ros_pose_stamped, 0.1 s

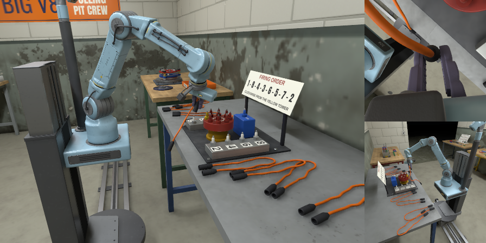R 464 -246 1037, 2 44 -90, 72 -63 -29, 18. Base. Camera 195 -1173 1297, 21 92 -33, 97 -23 -3
pose: {position: {x: 0.4641, y: -0.2456, z: 1.0367}, orientation: {x: -0.897, y: -0.382, z: -0.098, w: 0.202}}
gripper: {position: 0.0176}
base: {forward: 0.0000, left: 0.0000, turn_left: 0.000}

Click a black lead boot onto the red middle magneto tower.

pose: {position: {x: 0.4978, y: -0.2490, z: 1.0450}, orientation: {x: -0.846, y: -0.454, z: -0.176, w: 0.216}}
gripper: {position: 0.0000}
base: {forward: 0.0000, left: 0.0002, turn_left: 0.000}
